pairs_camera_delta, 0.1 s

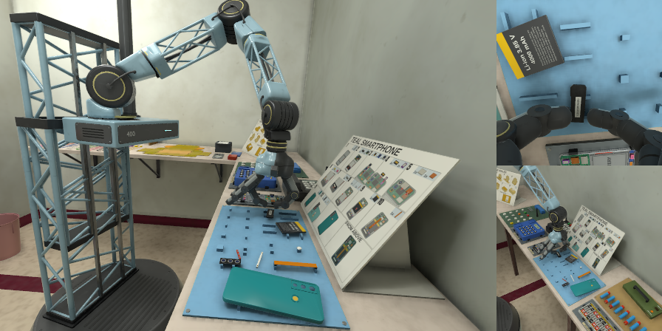R 69 127 717, -7 97 23, -98 -11 16, 18, tips 0 -21 157, 30 124 158, 0 20 160, -30 125 157. Camera 314, 6 -97 -22

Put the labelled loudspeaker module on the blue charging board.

position x=+0 y=+5 z=+1 rotation rx=+0.0 ry=+0.5 rz=+0.1 grip=+1 thumb thumb_x=+0 thumb_y=+1 thumb_z=+0 index index_x=+0 index_y=+1 index_z=-1 middle middle_x=+0 middle_y=+0 middle_z=+0 ring ring_x=+0 ring_y=+0 ring_z=+0
